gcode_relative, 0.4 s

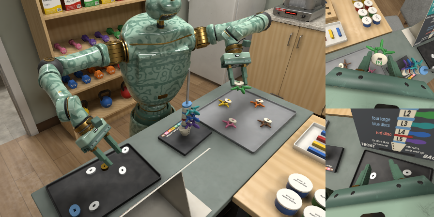R 643 -392 907, 45 45 -77, 70 -71 0, 51. L 563 164 1014, 68 -20 -71, -30 -95 -1, 43. Base. Camera 1227 -463 1503, -75 32 -58, 40 91 -1

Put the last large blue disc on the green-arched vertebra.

T1 G91 G1 X20.7 Y-92.1 Z-40.9 A0.9 B-1.3 C-21.6 S50.7
T2 G91 G1 X-11.5 Y-85.4 Z56.7 A-0.2 B0.8 C18.1 S33.3
